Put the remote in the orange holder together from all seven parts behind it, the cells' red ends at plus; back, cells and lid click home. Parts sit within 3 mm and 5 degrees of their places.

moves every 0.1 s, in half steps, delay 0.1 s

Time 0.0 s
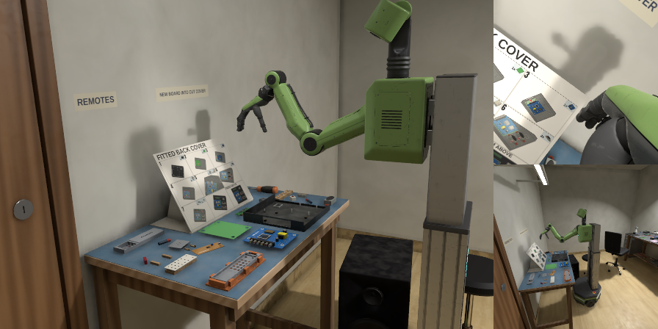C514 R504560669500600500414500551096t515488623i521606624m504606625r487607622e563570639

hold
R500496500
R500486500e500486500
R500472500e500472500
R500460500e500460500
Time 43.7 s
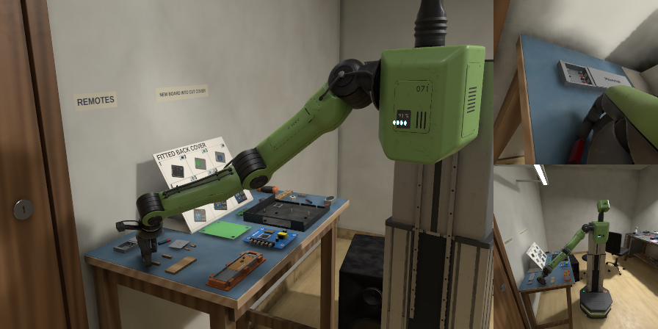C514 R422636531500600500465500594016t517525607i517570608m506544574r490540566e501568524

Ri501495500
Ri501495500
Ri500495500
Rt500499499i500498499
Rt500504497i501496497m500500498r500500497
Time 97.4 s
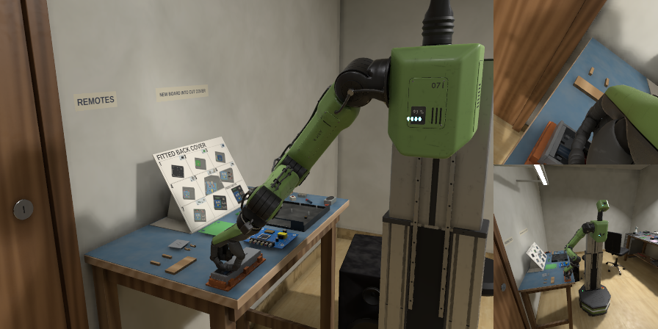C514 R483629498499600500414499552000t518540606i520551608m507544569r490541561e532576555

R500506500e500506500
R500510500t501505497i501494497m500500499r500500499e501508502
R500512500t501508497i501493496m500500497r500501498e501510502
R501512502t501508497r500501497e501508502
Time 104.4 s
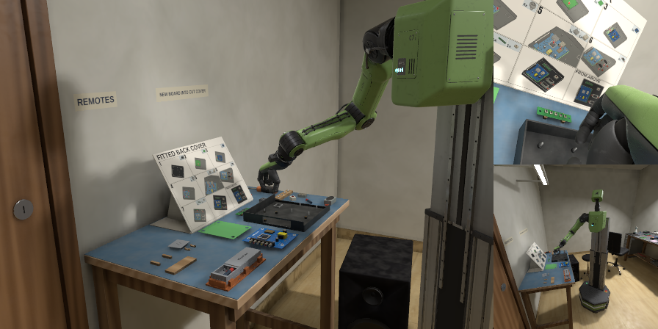C514 R516610609497600507441492580009t517529607i518564608m507544574r490540566e598542613

R492536578509450499500
R502532575506450499500
R510528573505452497500
R522524570504452495500
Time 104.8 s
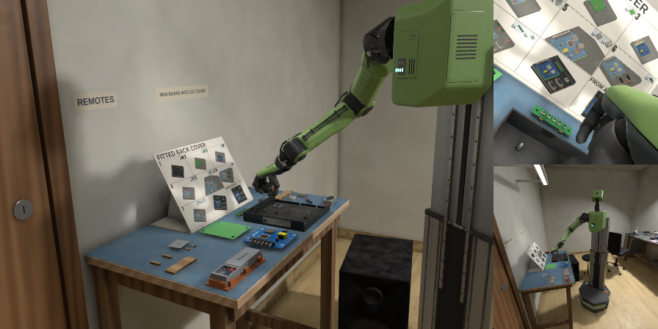C514 R515617625495599511417490554010t517529607i518564608m507544574r490540566e598532620

R529522566501452495500
R542520564499454494500
R553518559497456495500
R568514558496458493500
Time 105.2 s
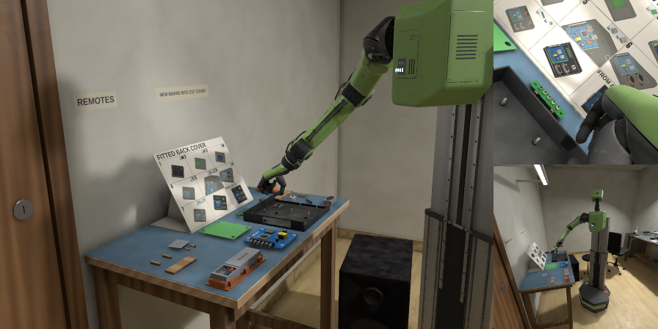C514 R524623641496599510402494519010t517529607i518564608m507544574r490540566e599522626

R580510555496458493500
R590502552494460494500
R600494549493462495500
R606486543492466493500
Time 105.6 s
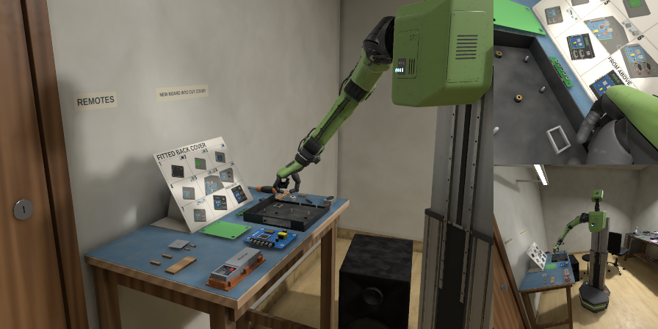C514 R542623652498600505400498490010t517529607i518564608m507544574r490540566e602519628

R603480535493470495500
R582478526494476497500
R560482516495482499500
R530490508
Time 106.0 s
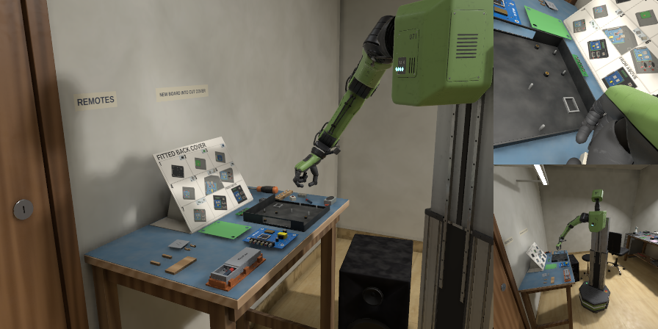C514 R560619659499600501404500473010t517529607i518564608m507544574r490540566e605516628

hold
R499500498
hold
hold
hold
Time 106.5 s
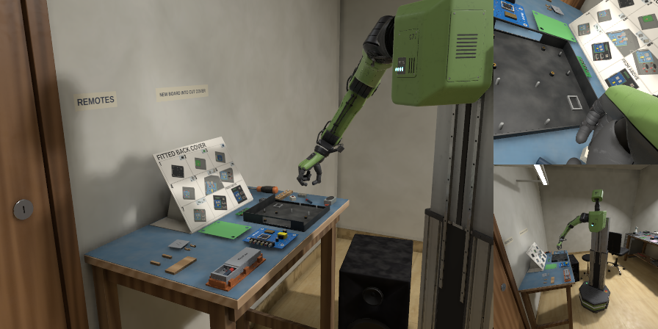C514 R561619659500600500404500472010t517529607i518564608m507544574r490540566e605516628

R496500500
R492500502
hold
hold
hold
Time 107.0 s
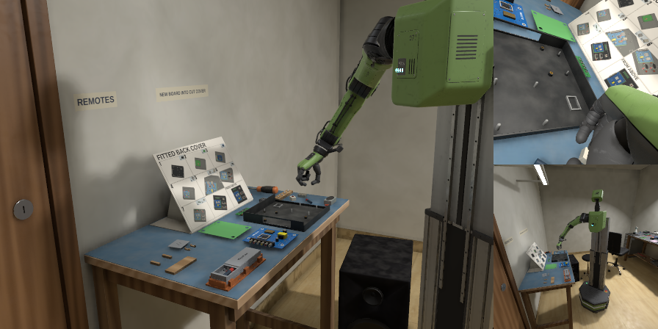C514 R560619659500600501404500472010t517529607i518564608m507544574r490540566e605516628

hold
R500510500e500510500
R500526500e500526500
R500542500e502542499
R500552500e503550498
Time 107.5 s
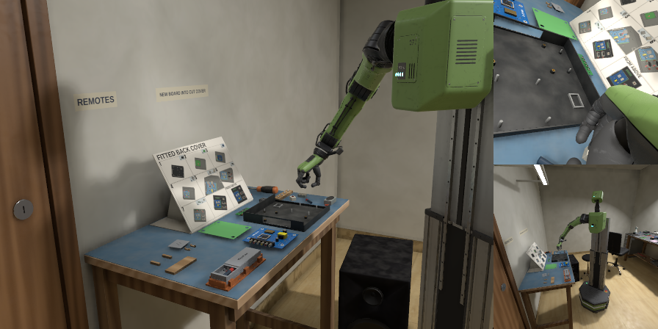C514 R560624659500600500404500472010t517529607i518564608m507544574r490540566e605521628

R500558500e504554495
R498556501e502554496
R498546501e500546500
R499532503e497534502
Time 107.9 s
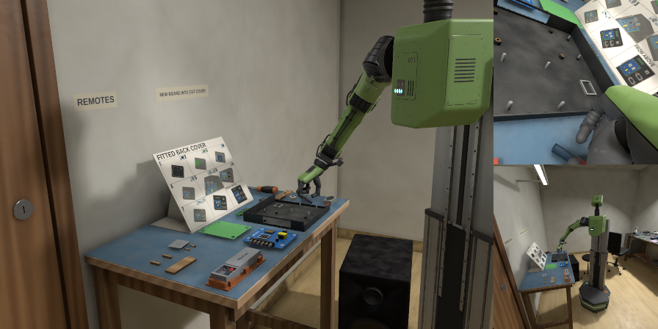C514 R560634659499600501404500472010t517529607i518564608m507544574r490540566e605530628

hold
hold
hold
hold
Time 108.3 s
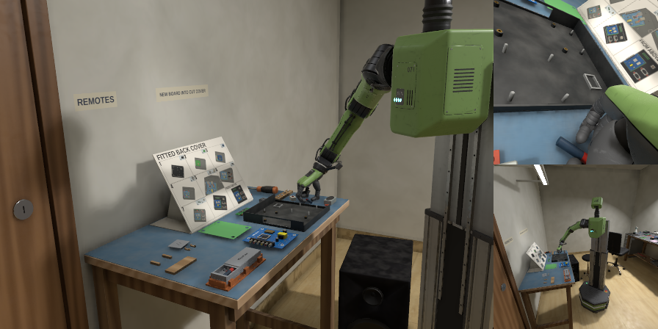C514 R560637659500600500404500472010t517529607i518564608m507544574r490540566e605534628

hold
Rt500505500i500495500
hold
Ri500495500
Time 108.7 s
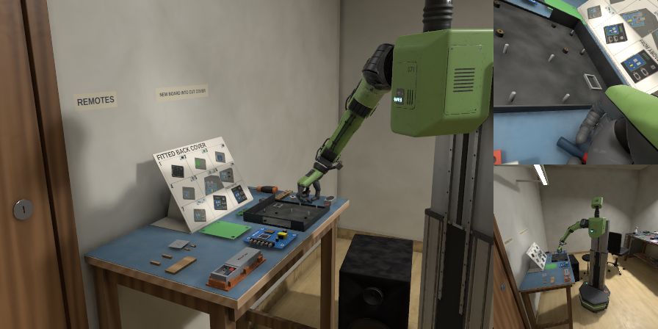C514 R560637659500600500404500472006t517531607i518562608m507544574r490540566e605534628

Rt500502500i501495500
Ri501495500
Rt500502500i501494500
Rt500503499i500499499
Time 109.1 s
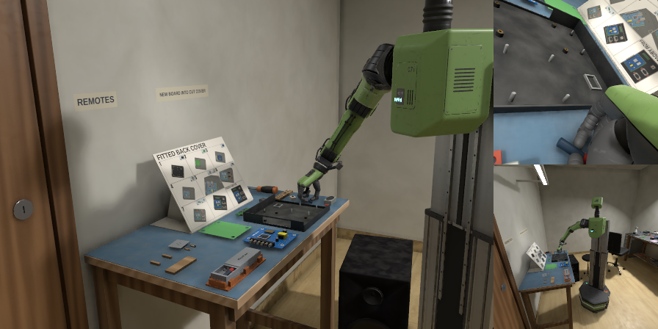C514 R560637659500600500404500472001t517534607i519556608m507544574r490540566e605534628

Rt500500498i500498498
Rt501503497i501496497m500500498r500500498
Rt501506496i501492496m500500497r500500497
Rm500500497
